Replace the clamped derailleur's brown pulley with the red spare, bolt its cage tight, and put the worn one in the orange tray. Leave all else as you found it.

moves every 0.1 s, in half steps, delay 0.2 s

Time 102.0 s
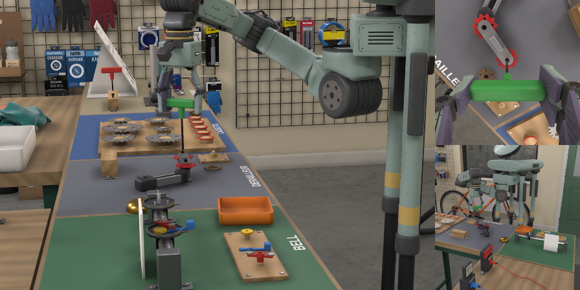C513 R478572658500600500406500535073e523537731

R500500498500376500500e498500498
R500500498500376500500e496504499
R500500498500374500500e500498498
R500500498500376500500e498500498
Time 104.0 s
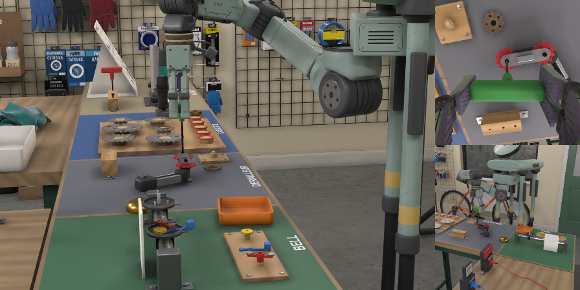C513 R477574657500600500485500401073e528528731

R500502502500622500500e498506502
R500502502500624500500e500500500
R500502502500624498500e500500500
R500502502502624500500e496506501
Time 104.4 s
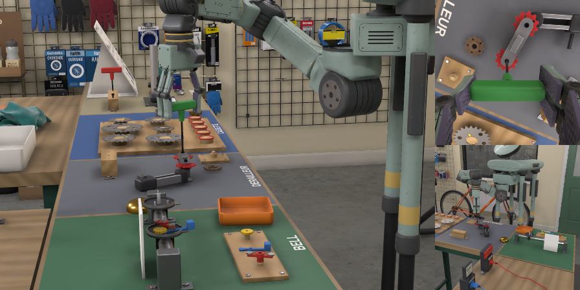C513 R477574658500600500413500451073e528528731

R502502502502626500500e498504500
R502502502500624500500e502498500
R502502502500622498500e500502502
R502502500500622498500e504492497
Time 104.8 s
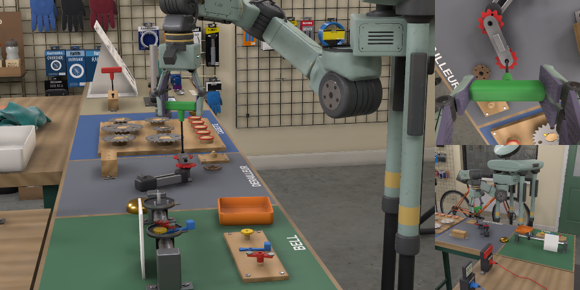C513 R477574658500600500407500537073e528529731

R502502500502622498500e504492497
R502502500502624500500e498500498
R502502500500624500500e492510501
R502502500500624498500e496504501
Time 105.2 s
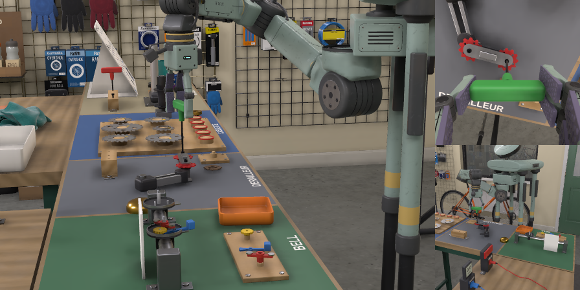C513 R478574658500600500471500596073e530527731

R502502498500624498500e498502498
R502502498500626500500e496504499
R502502498502624500500e498500498
R500502498500624498500e500496498
